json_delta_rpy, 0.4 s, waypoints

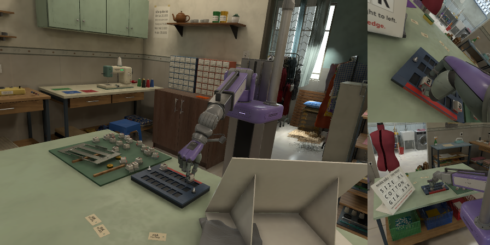R 681 246 49, 0 0 -100, 99 12 0, 3, tips 15 31 122, 16 65 123, 7 33 76, -8 29 69, -17 31 61. Base. Camera 1357 857 518, -68 -68 -27, -72 69 8

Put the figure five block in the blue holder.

{"arm": {"position": {"x": -0.1, "y": -0.2, "z": -7.3}, "grip": 0.00, "thumb": {"thumb_x": 0.7, "thumb_y": 5.4, "thumb_z": -1.5}, "index": {"index_x": 0.6, "index_y": -4.9, "index_z": -0.9}, "middle": {"middle_x": -0.1, "middle_y": -0.4, "middle_z": 0.5}, "ring": {"ring_x": -0.2, "ring_y": -0.2, "ring_z": -0.7}, "little": {"little_x": 0.4, "little_y": -0.3, "little_z": 1.2}}, "base": {"forward": -0.2, "left": 0.0, "turn_left": 0.0}}
